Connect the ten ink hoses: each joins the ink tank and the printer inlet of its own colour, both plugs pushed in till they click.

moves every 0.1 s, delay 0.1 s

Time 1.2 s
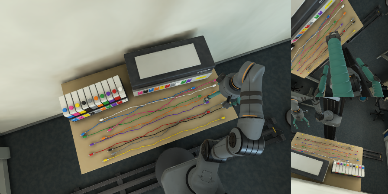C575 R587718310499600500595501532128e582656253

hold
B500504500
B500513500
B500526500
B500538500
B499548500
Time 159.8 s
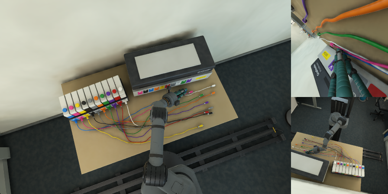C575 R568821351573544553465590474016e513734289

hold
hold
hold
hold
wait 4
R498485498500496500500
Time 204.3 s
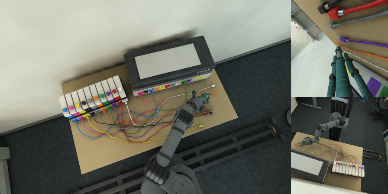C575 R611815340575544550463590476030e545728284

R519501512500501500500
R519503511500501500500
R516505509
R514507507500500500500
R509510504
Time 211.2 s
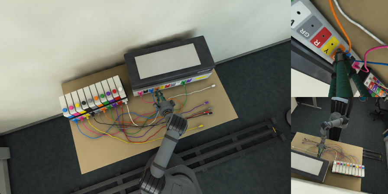C575 R517809345473544586513590458015e534718274

R500499500
R500499498
R501499497
R501499497500500500500
hold
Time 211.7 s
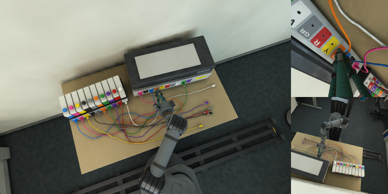C575 R517809345472543586513590459015e535719274

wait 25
R500499499
hold
hold
hold
R500500500
hold
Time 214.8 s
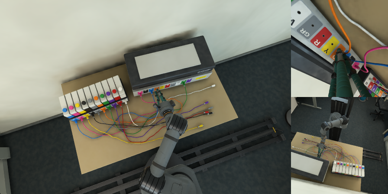C575 R517809345473543586513590459015e534719274

hold
hold
R500500500500500500512
hold
hold
hold
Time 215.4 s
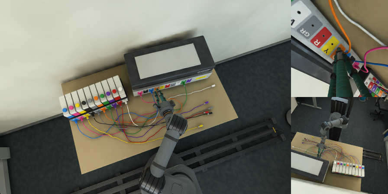C575 R517809345473543586513590459028e534719274

R500499499
R504491490500503500500
R511482479500506500500
R522480478500511500500
R534482484500516500500
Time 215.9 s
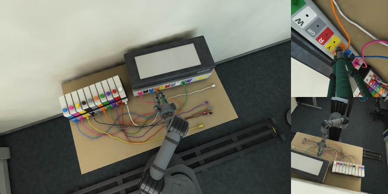C575 R522803338481543588509590458027e535712269

R543490495500518500500
R547498504500519500500
R550502510500519500500
R550504511500519500500
R550504512500520500500
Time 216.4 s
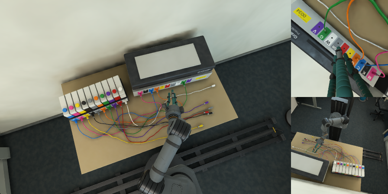C575 R548801340512543590494590458027e536711268

R549504512499520500500
R550504511499520500500
R550504511500519499500
R549504511500519499500
R548505510499519500500
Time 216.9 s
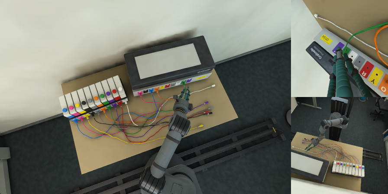C575 R577803348545543578478590463027e537714274

R548504510499520500500
R549504510500520500500
R546506510500519500500
R543508510499518500500
R536511509499517500500
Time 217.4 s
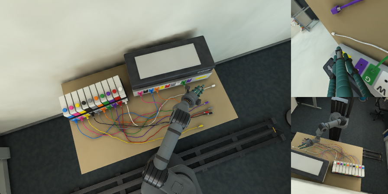C575 R603807353570544557466590472027e539721284

R530515507500517500500
R522518506500515500500
R514518505500512500500
R507512502500507500500
R502505500
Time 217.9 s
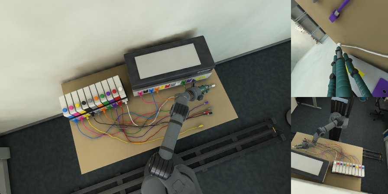C575 R611815356580544541461590480027e541733294

hold
hold
R507501505500500500500
R516502509500501500500
R521503509500502500500
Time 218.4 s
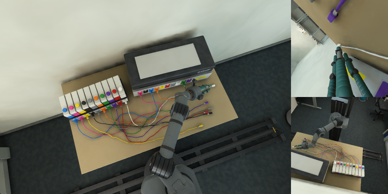C575 R614815357580544540461590481028e543735295

R520503509
R517505508
R514507506
R509510503500500500500
R504511502
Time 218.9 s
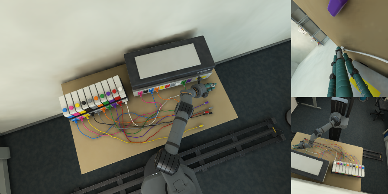C575 R623819361581544539460590481027e549741297

R500509501
R500504500500499500473
hold
R501502498
hold
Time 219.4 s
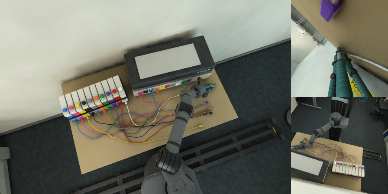C575 R623821361581544539460590481017e550743297

hold
hold
hold
hold
hold
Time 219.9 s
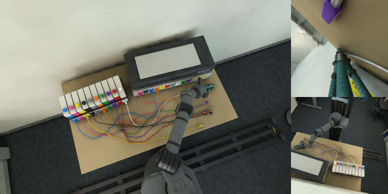C575 R623821361581544539460590481015e550743297

hold
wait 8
R497487500500497500500
R494473499500493500500
R487465495500489501500
R481465493500486501500
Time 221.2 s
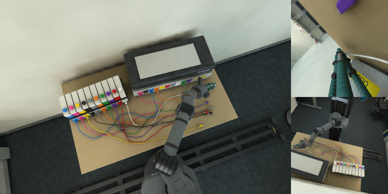C575 R619809360574544550463590476015e549732293

R475473491499484501500
R472483490499483501500
R470492489499483501500
R469497489499483501500
R467499489499482500500
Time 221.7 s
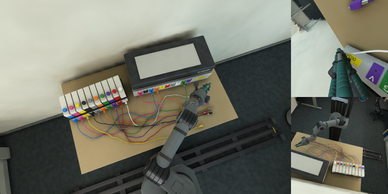C575 R605802354557546568470589465015e547717279

R467500489499482501500
R467499489500482501500
R467500489500482501500
R466500489499482501500
R467499489499482501500
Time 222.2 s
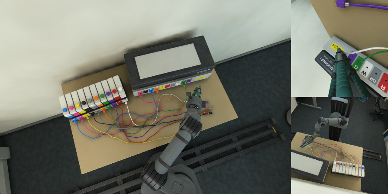C575 R585801347529548583484588455015e550711270

R466499488499482501500
R467500488499482501500
R469500491499482500500
R470501493499482500500
R474503497499483501500
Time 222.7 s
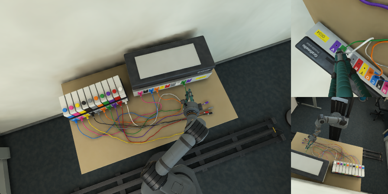C575 R568801341501550587500587450015e556708265

R478505503500484501500
R482509509500485500500
R486511513499486500500
R490511516499488500500
R495510516499490500500
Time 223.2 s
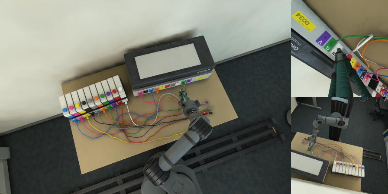C575 R560806346480551584511586450015e561712271

R498506509
hold
R500499500
hold
hold
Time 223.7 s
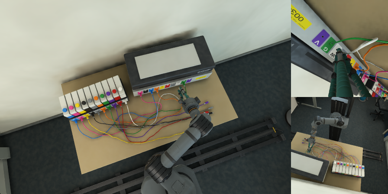C575 R560807349477551583514586450015e563714273

hold
hold
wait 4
R498502505501499500500
R497503509502499500500
R497503511
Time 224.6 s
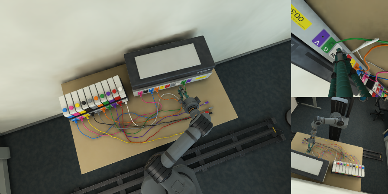C575 R559808350476551583514586451015e562716274

R497501510
R498500508
R498500507
R498500507
R496501509
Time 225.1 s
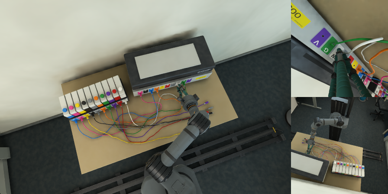C575 R558808355476550583514587452015e561717277

R495501512
R493501515
R493501514
R495501509
R497499506
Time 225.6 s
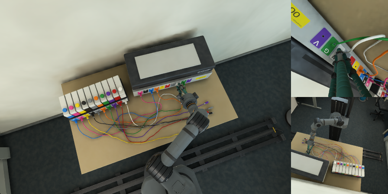C575 R557809356477551583514586450015e560717278

R499499502
R500499500
R501499498
hold
hold
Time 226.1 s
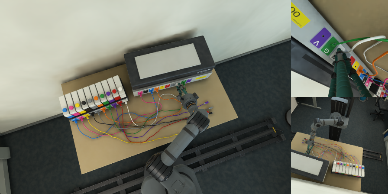C575 R557809356476550583514587452015e560717278

hold
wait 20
R501499497501500501512
hold
R501499498500500500500
hold
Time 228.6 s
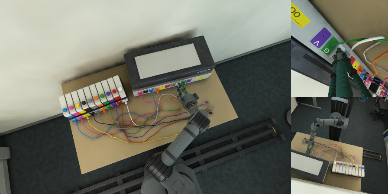C575 R558808356476549583514587452028e561717277

R500498498
R504489488500503500500e495488487
R508480478500508500500
R511477472501513500500
R514482472501516500500
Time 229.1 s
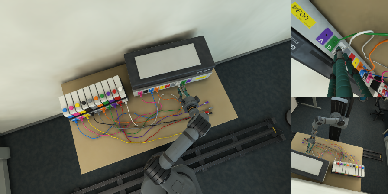C575 R561801348486549586508587452027e558710270

R515490476501518500500
R515496481501519500500
R514501483501519500500
R514503484501519500500
R514504485501519500500
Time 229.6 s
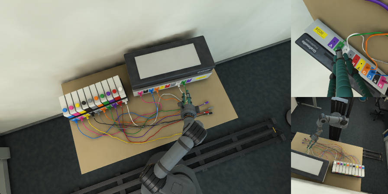C575 R570799335519547586489588454027e550706263

R514503485501519500500
R514503484500519499500
R514504483500519499500
R513504483500520499500
R513504484501520499500
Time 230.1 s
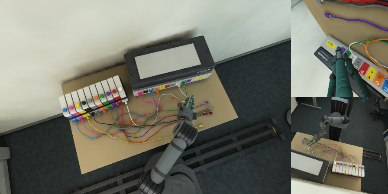C575 R577801327547546575475589461027e540708264

R513504484501519499500
R514504485500519499500
R514506487500519499500
R513509489501519499500
R513512492501518499500
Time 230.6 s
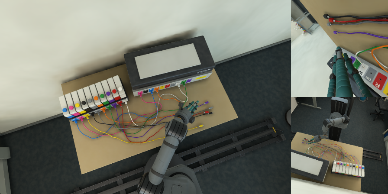C575 R584804320568545557465589472027e530712268

R513515495500516499500
R511518499500514499500
R509517501500511499500
R505510502500506500500
hold
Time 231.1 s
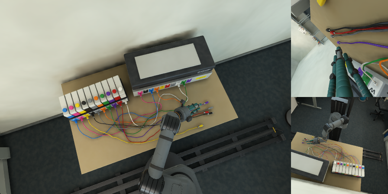C575 R590811319580544541461590480027e526722275

hold
hold
R509503504
R518505507
R522506509
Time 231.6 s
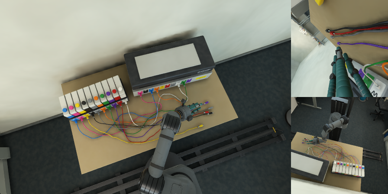C575 R593813321580544541461590480027e529723276

R522506509500500500500
R521506509
R520506509500500500500
R518507508
R515509506
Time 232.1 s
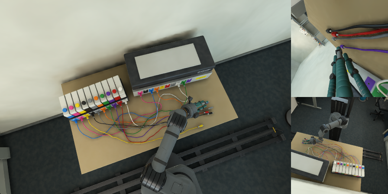C575 R605816326581544540461590480027e537728279

R509511504
R505512502
R501509501
R500504500500500500473
R500503499
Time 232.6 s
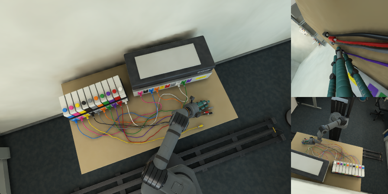C575 R608820327581543540461590481027e540733280

R500503498
hold
hold
hold
hold
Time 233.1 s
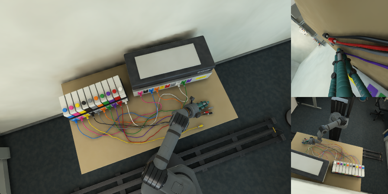C575 R608821326581544540461590481016e540733280

hold
hold
hold
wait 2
R498485500
R496469499500499501500
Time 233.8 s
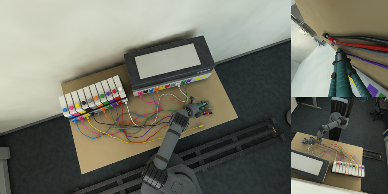C575 R607819326580544540461590480015e539731279

R493457501500496501500
R489455504500492500500
R487467508500487499500
R487482510500483499500
R488492511500481500500
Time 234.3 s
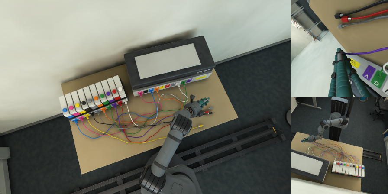C575 R601801329571544555465590473015e539712272

R488497511500481501500
R488499511500481501500
R487501510500480500500
R488501510500480500500
R488501510500481501500
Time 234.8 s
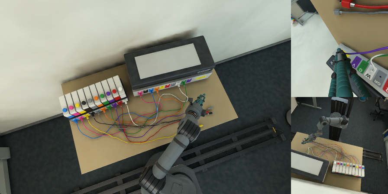C575 R595800335548544576477590462015e549711266

R489501510500481501500
R488501510500480500500
R489501509500480500500
R489501509500481501500
R488502510500481501500
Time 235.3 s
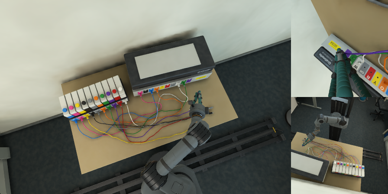C575 R588800341516545588492589456015e561711263

R488503511500481500500
R490504512500482500500
R490506514499482500500
R490508516499483500500
R492510518500485500500
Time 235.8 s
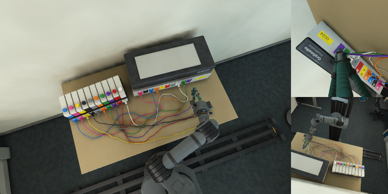C575 R582804348487546588507589455015e571715267

R493511519500487500500
R494511518500490500500
R497507511500495500500
hold
hold
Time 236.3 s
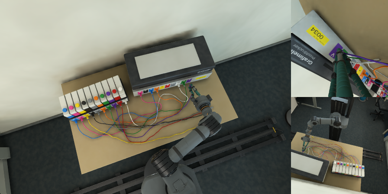C575 R580808354476546586512589456015e576722274

hold
hold
hold
hold
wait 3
R499501505501499500500
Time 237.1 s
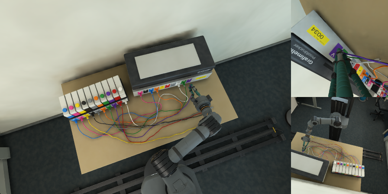C575 R580808354477546586512589456015e575722273

R498503509
R497503511501499500500
R497502510
R498500508
R498500507
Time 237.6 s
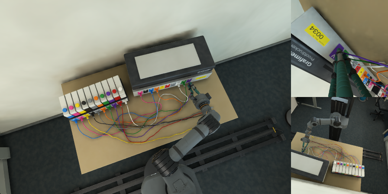C575 R578809359475545586513589457015e575724276

R497500507
R496500509
R494501512
R492501514
R492501514
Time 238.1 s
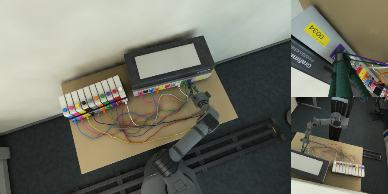C575 R578809362476545586512589456015e573725278

R494501510
R496500506e496506501
R499500502
R500499500
R502499498
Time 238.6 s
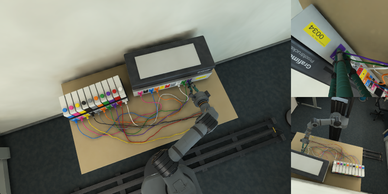C575 R578809362476545586513589457015e573725278

hold
hold
hold
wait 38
R502499498500500500512
hold
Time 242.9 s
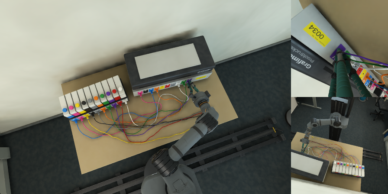C575 R578809362475545586513589457015e574725278

hold
hold
R500499498500501500500
R503490488500504500500
R506481478500508500500
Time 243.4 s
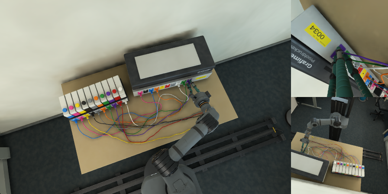C575 R579808361476545586512589457027e573723276

R507479472501513500500
R507483470501516500500
R506490473500518501500
R505497476500519501500
R503501479500519500500
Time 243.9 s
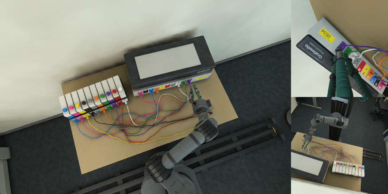C575 R583799344504544590497590456027e564712265

R503503481500519499500
R503505481500519500500
R503505480500519500500
R503504480499520500500
R503504481499520500500e468501500
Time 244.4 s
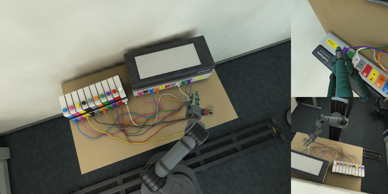C575 R584801333535544583482590459027e551711263

R503504480500520500500e469504501
R503504479500520499500e471505506
R502505479500520499500
R502505480500520500500
R502504480500520500500
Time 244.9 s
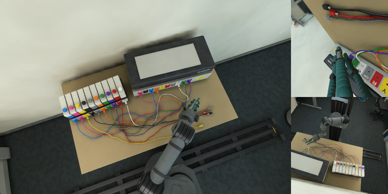C575 R586803323559544567470590467027e536713265

R501504480499520499500
R502505480499520499500
R502506481500519500500
R504507483500519500500
R505509486500518499500
